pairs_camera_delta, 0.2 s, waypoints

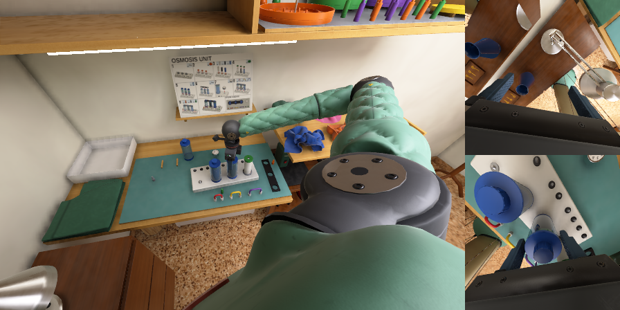R -3 36 903, 0 69 73, 19 -71 68, 68. L -644 302 153, 0 69 73, 73 -49 47, 110. Base. Head -43 46. Camera 835, 0 -69 -73

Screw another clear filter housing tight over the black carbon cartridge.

R: position x=+0 y=+0 z=+0 rotation rx=+0.2 ry=-35.1 rz=-37.1 | L: position x=+0 y=+0 z=+0 rotation rx=+0.0 ry=+0.0 rz=+0.1 | base forward=+0 left=+0 turn_left=+0.0 | head pan=+0.9 tilt=-0.3
